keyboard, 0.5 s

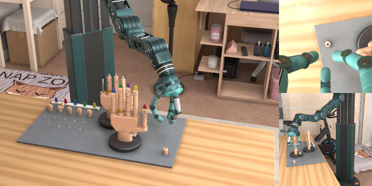R 101 778 1250, -1 99 -13, -58 11 81, 28, tips 0 -22 152, 19 11 152, -19 11 152. Base. Camera 1792, 0 48 88, 100 -1 0

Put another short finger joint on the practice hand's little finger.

> f48 x1
